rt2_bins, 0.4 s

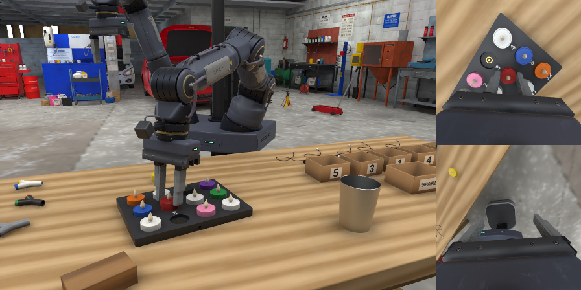R 422 -151 301, 0 0 -100, 0 -100 0, 110. L 704 240 39, 14 -1 -99, -9 -100 0, 35. Camera 1188 584 318, -87 -42 -28, -43 90 0

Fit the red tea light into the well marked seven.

0 128 128 128 128 128 128 0 128 128 124 128 128 128 196
